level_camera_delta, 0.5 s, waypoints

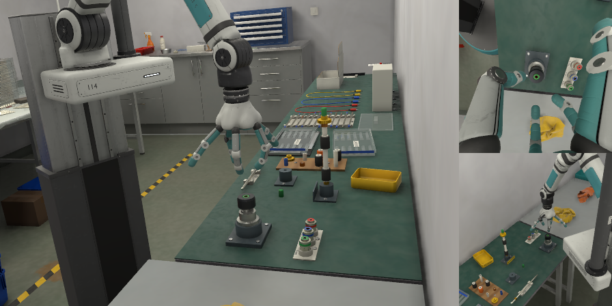R -3 358 1033, 0 100 0, 43 0 -90, 64, tips 0 -40 147, 113 -37 129, 23 32 147, -23 32 147, -113 -37 129. Base. Camera 553, -3 31 95, 100 9 0

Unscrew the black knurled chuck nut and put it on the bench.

R503592495499501500494t500503500i500500501m499497500r501497500l500500501 B500500500
